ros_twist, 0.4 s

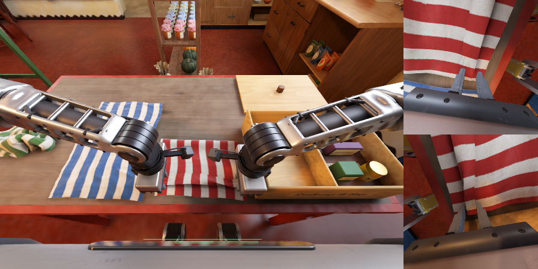R 252 -110 826, 1 0 -100, 100 0 1, 26. L 257 115 826, 0 0 -100, -100 0 0, 26. Base. Head 0 54. Camera 113 0 1256, 58 0 -81, 0 -100 0

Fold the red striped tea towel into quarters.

right_twist: {linear: {x: -0.034, y: 0.000, z: 0.001}, angular: {x: 0.00, y: 0.00, z: 0.00}}
right_gripper: {position: 0.030}
left_twist: {linear: {x: -0.035, y: 0.000, z: 0.001}, angular: {x: 0.00, y: 0.00, z: 0.00}}
left_gripper: {position: 0.030}
cmd_vel: {linear: {x: 0.000, y: 0.000}, angular: {z: 0.000}}
head: {pan: 0.00, tilt: 0.00}
